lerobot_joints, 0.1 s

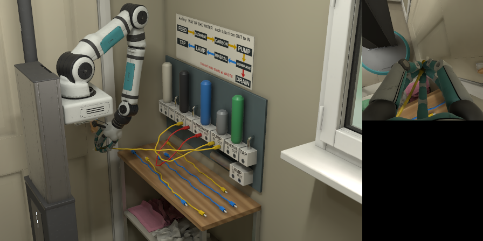R joints -16 57 136 81 31 -95, 210 177 953, -41 41 -81, 85 49 -18, 14, tips 0 -15 146, 14 -5 147, 9 12 146, -9 13 147, -15 -5 147. Torso joints 935. Base. Camera -578 -1834 1956, 48 79 -38, 85 -52 -1
{"j1.pos": -16.1, "j2.pos": 57.3, "j3.pos": 136.2, "j4.pos": 80.9, "j5.pos": 31.0, "j6.pos": -95.4, "grip.pos": 9, "thumb_x.pos": 0.0, "thumb_y.pos": -14.9, "thumb_z.pos": 146.5, "index_x.pos": 14.4, "index_y.pos": -4.8, "index_z.pos": 147.1, "middle_x.pos": 8.8, "middle_y.pos": 12.1, "middle_z.pos": 146.2, "ring_x.pos": -8.9, "ring_y.pos": 13.0, "ring_z.pos": 146.8, "little_x.pos": -14.9, "little_y.pos": -5.4, "little_z.pos": 146.9, "t1.pos": 935.3, "forward.pos": 0.0, "left.pos": 0.0, "turn_left.pos": 0.0}

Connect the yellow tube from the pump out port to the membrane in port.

{"j1.pos": -16.1, "j2.pos": 57.2, "j3.pos": 136.2, "j4.pos": 80.7, "j5.pos": 31.0, "j6.pos": -95.2, "grip.pos": 0, "thumb_x.pos": 0.0, "thumb_y.pos": -9.9, "thumb_z.pos": 146.5, "index_x.pos": 13.4, "index_y.pos": -3.9, "index_z.pos": 146.1, "middle_x.pos": 6.8, "middle_y.pos": 9.2, "middle_z.pos": 146.2, "ring_x.pos": -8.9, "ring_y.pos": 12.0, "ring_z.pos": 145.8, "little_x.pos": -13.8, "little_y.pos": -4.4, "little_z.pos": 146.0, "t1.pos": 935.3, "forward.pos": -0.1, "left.pos": 0.0, "turn_left.pos": 0.0}
